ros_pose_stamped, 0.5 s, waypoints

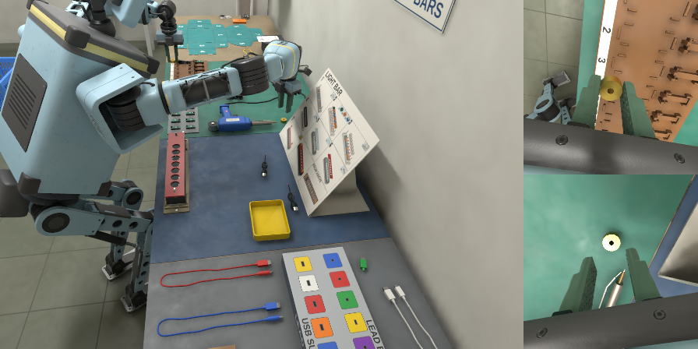R 671 -253 68, -1 0 -100, -5 -100 0, 34. L 534 332 91, 0 0 -100, 82 -57 0, 23. Base. Camera -215 -1069 770, 52 54 -66, 75 -66 4
right_pose: {position: {x: 0.6708, y: -0.2529, z: 0.0684}, orientation: {x: -1.000, y: 0.024, z: 0.004, w: 0.001}}
right_gripper: {position: 0.0338}
left_pose: {position: {x: 0.5336, y: 0.3322, z: 0.0905}, orientation: {x: -0.887, y: -0.463, z: 0.000, w: 0.001}}
left_gripper: {position: 0.0231}
base: {forward: 0.0000, left: 0.0000, turn_left: 0.000}

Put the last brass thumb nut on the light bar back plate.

right_pose: {position: {x: 0.6717, y: -0.2545, z: 0.0144}, orientation: {x: -1.000, y: 0.019, z: 0.001, w: 0.000}}
left_pose: {position: {x: 0.5332, y: 0.3323, z: 0.0911}, orientation: {x: -0.887, y: -0.463, z: 0.000, w: 0.001}}
left_gripper: {position: 0.0168}
base: {forward: -0.0002, left: -0.0002, turn_left: 0.000}
